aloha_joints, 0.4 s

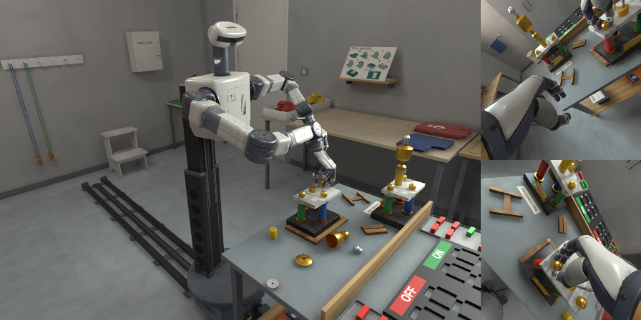R joints 73 12 -91 93 47 -89 77, 518 29 172, -20 -15 -97, 98 4 -21, 19, tips 15 29 124, 24 63 125, 7 63 125, -10 43 56, -22 41 51. L joints 63 89 -88 136 41 -45 51, 401 300 202, 0 0 -100, -97 26 0, 35, tips 15 -22 124, 24 -72 125, 6 -72 126, -10 -40 66, -21 -39 60. Torso joints 808. Base. Camera 870 -1145 775, -50 78 -38, 85 53 -3
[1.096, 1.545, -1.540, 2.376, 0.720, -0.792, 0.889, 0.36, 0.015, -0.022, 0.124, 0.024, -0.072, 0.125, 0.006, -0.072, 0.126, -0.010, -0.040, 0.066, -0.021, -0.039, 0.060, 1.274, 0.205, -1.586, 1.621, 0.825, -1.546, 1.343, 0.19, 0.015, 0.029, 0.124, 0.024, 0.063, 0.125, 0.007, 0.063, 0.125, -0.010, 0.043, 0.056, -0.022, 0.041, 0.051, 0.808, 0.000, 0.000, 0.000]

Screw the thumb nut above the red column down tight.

[1.095, 1.543, -1.541, 2.375, 0.716, -0.793, 0.892, 0.37, 0.015, -0.021, 0.124, 0.024, -0.072, 0.125, 0.006, -0.072, 0.125, -0.010, -0.040, 0.066, -0.021, -0.039, 0.060, 1.230, 0.081, -1.518, 1.446, 0.870, -1.842, 1.894, 0.05, 0.016, 0.031, 0.124, 0.024, 0.061, 0.125, 0.007, 0.061, 0.125, -0.011, 0.043, 0.055, -0.021, 0.041, 0.051, 0.809, 0.000, 0.000, 0.000]
